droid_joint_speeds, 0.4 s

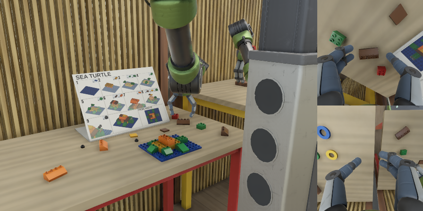R joints 12 19 118 -37 -110 -141, 514 -380 220, -1 0 -100, -30 95 0, 41, tips 0 -30 145, 12 29 147, -12 29 147. L joints -38 38 57 -40 -94 -95, 604 -99 64, -1 0 -100, 63 77 0, 76, tips 0 47 146, 12 -46 146, -12 -46 146. Torso joints 581. Base. Camera -451 475 438, 88 -38 -27, -40 -92 -1

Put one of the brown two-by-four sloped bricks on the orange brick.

[0.00, 0.00, 0.00, 0.00, 0.00, 0.00, 0.67, 0.000, 0.000, 0.000, 0.000, 0.000, 0.000, 0.000, 0.000, 0.000, -0.01, 0.11, -0.22, 0.00, 0.06, 0.10, 0.39, 0.000, 0.000, 0.000, 0.000, 0.000, 0.000, 0.000, 0.000, 0.000, 0.000, 0.000, 0.000, 0.000]
